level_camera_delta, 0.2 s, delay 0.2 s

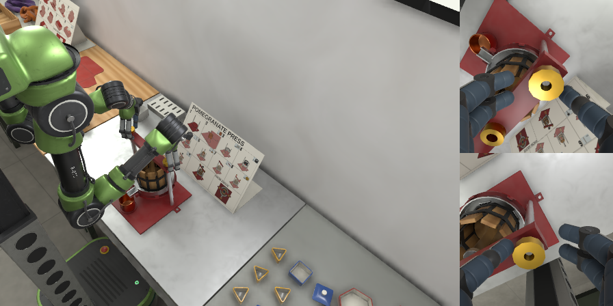R -152 996 820, 1 100 -4, 38 -4 -92, 46, tips 0 -32 145, 12 31 146, -12 31 146. L -316 997 969, 0 100 -4, 19 4 98, 45, tips 0 32 146, 12 -31 147, -12 -30 147. Base. Camera 1291, 5 75 66, 100 -6 0

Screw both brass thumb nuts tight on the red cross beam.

R511500453504498502499t500501501i500500501m500500500 L484500455505498500499t500499500i500500500m500500500 B500500500
